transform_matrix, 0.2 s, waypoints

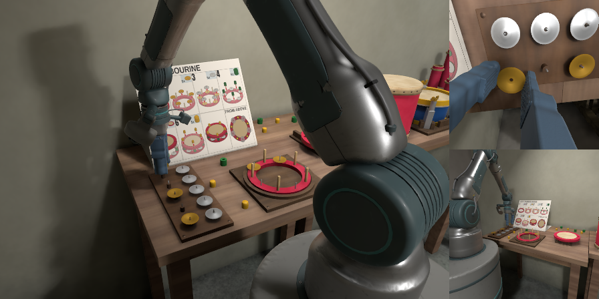R 503 246 50, -5 1 -100, -98 21 5, 34. Camera -230 273 491, 85 -23 -48, -27 -96 -1
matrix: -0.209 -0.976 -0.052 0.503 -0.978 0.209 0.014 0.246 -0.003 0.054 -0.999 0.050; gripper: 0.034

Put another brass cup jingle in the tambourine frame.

matrix: -0.372 -0.927 -0.048 0.493 -0.928 0.371 0.023 0.202 -0.003 0.053 -0.999 0.080; gripper: 0.030
